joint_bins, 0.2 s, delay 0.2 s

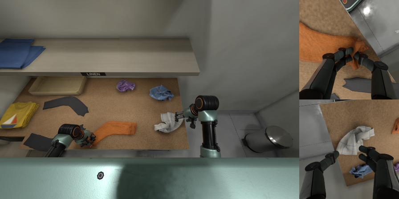R joints -7 1 122 12 -109 -80, 381 -201 972, 9 17 -98, 9 98 18, 49, tips 0 -34 146, 12 32 146, -12 32 146. L joints -24 34 100 33 -73 -37, 291 396 819, 3 -2 -100, -74 67 -3, 0, tips 0 20 144, 12 2 144, -12 3 145. Torso joints 871. Base. Head 0 58. Camera 120 0 1618, 53 0 -85, 0 -100 0

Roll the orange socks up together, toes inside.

128 128 128 128 128 128 98 128 128 128 128 128 128 128 128 128 129 126 128 127 127 128 0 128 128 128 128 128 128 128 128 128 128 128 128 128 128 128
